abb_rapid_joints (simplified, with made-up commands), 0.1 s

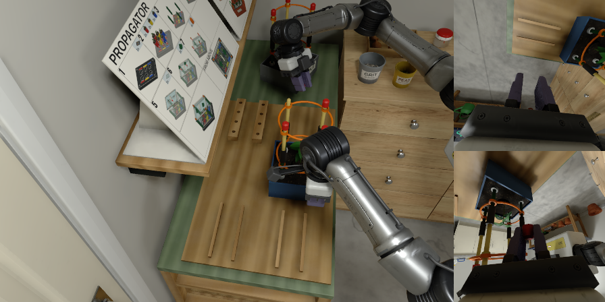R joints 111 62 -100 90 130 -101 89, 481 -356 282, -28 41 -87, -83 -56 0, 18. L joints 107 23 -84 85 106 -104 51, 537 76 326, -2 0 -100, -26 -97 1, 24. Torso joints 250. Base. Camera 726 545 1093, 1 -63 -77, -100 7 -7
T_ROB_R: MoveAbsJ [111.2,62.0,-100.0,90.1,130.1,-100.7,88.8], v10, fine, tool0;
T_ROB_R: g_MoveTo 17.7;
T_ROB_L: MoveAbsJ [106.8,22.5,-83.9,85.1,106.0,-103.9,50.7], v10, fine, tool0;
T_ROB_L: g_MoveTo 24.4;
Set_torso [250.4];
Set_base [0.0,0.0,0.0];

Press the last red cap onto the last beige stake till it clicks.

T_ROB_R: MoveAbsJ [113.0,56.8,-98.6,86.4,132.0,-97.9,99.2], v400, fine, tool0;
T_ROB_R: g_MoveTo 0.0;
Set_base [0.0,-0.1,0.0];
